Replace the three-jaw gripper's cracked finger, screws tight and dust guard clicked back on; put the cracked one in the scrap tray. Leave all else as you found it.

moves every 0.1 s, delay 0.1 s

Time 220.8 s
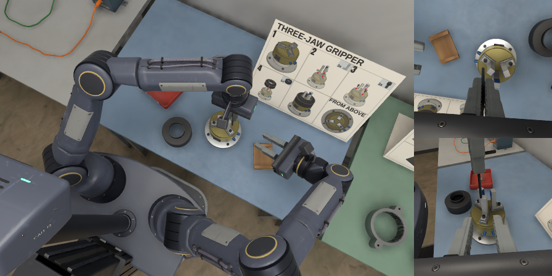C574 R539702307430539559564500577028e529638228 L521697321506600493408509538004e439648330

R474485524515501517500 L497498502488460496500
R478492519509501510500 L496498504486460497500
R485498512 L496498503485460498500
R492499505 L496498503483461500500
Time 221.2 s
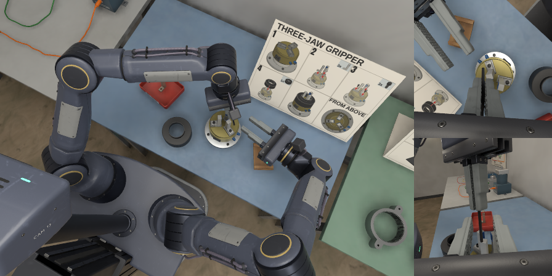C574 R529696317425508565565499576028e537642229 L520696323520596483404516477004e430644332

R496499501 L497498503482461501500
L497498503481463502500
L496498502479464503500
L496497503478464504500
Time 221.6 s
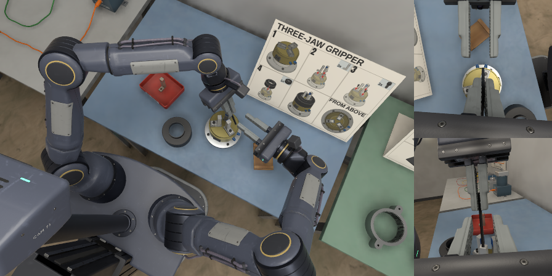C574 R527696319425508565565499576028e537642229 L519696324533590471439497421004e420641334

L496497503478465505500
L496497503476465506500
L496497503475466506500
L496498504474468508500
